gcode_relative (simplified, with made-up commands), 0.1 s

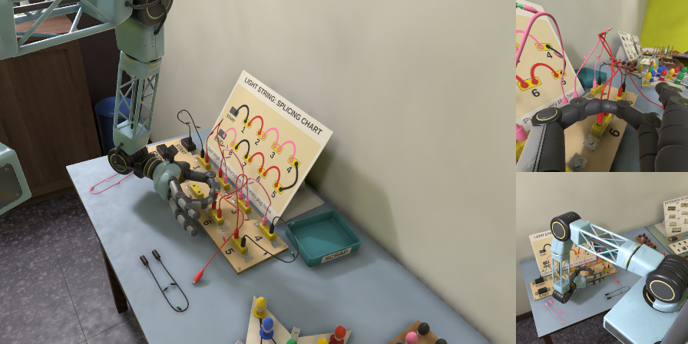R 589 -125 81, 10 -99 -11, -99 -10 -2, 0, tips 0 -12 159, 30 98 174, 0 6 162, -30 100 174. Base. Camera -15 -559 751, 70 36 -61, 52 -85 9

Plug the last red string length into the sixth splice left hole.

G91 G1 X-0.3 Y0.0 Z-0.3
M100 (index) 0.0 2.9 -1.9
M100 (ring) 0.0 2.8 -1.5
